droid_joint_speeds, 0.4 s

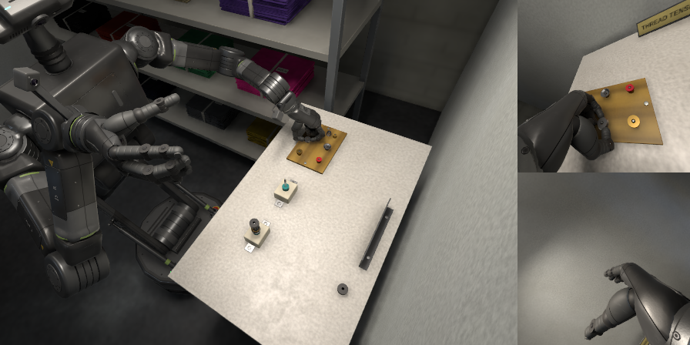R joints 70 22 -27 124 9 -86 126, 523 -114 1365, 73 68 10, 68 -74 4, 96, tips 15 -12 123, 21 106 124, 4 106 125, -13 107 122, -28 104 102. L joints 36 50 -32 102 34 -76 55, 535 333 870, 5 -12 -99, -93 -37 0, 10, tips 18 -28 107, 18 -64 108, 7 -44 74, -10 -40 66, -21 -39 60. Torso joints 294. Base. Camera 798 -297 1652, -36 46 -81, 86 49 -11

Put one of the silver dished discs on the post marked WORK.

[0.00, 0.00, 0.00, 0.00, 0.00, 0.00, 0.00, 0.00, 0.000, 0.000, 0.000, 0.000, 0.000, 0.000, 0.000, 0.000, 0.000, 0.000, 0.000, 0.000, 0.000, 0.000, 0.000, 0.01, 0.00, 0.00, 0.01, 0.01, -0.02, 0.00, 0.95, 0.000, -0.002, -0.004, 0.002, 0.016, -0.004, 0.000, 0.000, -0.008, 0.000, -0.001, -0.007, -0.001, 0.000, -0.006, 0.000, 0.000, 0.000, 0.000]
